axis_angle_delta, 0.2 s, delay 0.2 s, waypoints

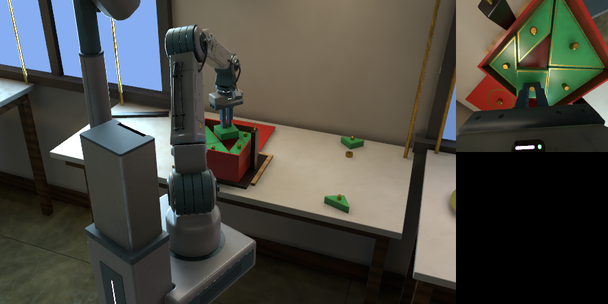R 524 283 145, 0 0 -100, -94 33 0, 13. Base. Camera -669 -735 939, 66 56 -50, 65 -76 0

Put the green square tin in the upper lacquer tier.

position: 0.0 0.0 -1.4; rotation: 0.44 0.89 -0.11 0.3; gripper: 0.0
base: 0.0 0.0 0.0
